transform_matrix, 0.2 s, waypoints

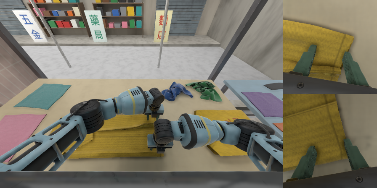R 312 -84 824, 0 0 -100, 0 -100 0, 52. L 490 -74 825, -1 0 -100, 0 -100 0, 50. Base. Head 0 45. Camera 154 0 1390, 71 0 -71, 0 -100 0
right matrix: 1.000 -0.001 -0.002 0.312 -0.001 -1.000 -0.004 -0.084 -0.002 0.004 -1.000 0.824; gripper: 0.052
left matrix: 1.000 -0.001 -0.015 0.490 -0.001 -1.000 -0.005 -0.074 -0.015 0.005 -1.000 0.825; gripper: 0.050
base: 0.000 0.000 0.000
head: 0.000 0.785

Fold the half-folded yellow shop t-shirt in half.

right matrix: 1.000 -0.002 -0.001 0.312 -0.002 -1.000 -0.003 -0.084 -0.001 0.003 -1.000 0.823
left matrix: 1.000 0.000 -0.014 0.490 0.000 -1.000 -0.005 -0.074 -0.014 0.005 -1.000 0.824
head: 0.000 0.786
